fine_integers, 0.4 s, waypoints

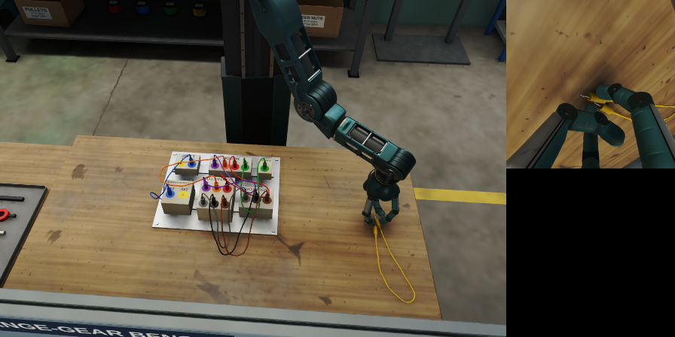R 366 328 854, 31 2 -95, 95 5 31, 28, tips 0 29 107, 15 9 153, -17 10 153. Base. Camera 988 -69 1866, -63 3 -77, 5 100 0
36639,32841,85381,19958,21139,3383,2805,0,2923,10655,1519,877,15293,-1750,1010,15303,0,0,0

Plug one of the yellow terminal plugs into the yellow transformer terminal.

36528,32759,85269,19963,21139,3332,543,0,2926,10724,93,62,14669,-521,309,14561,0,0,1
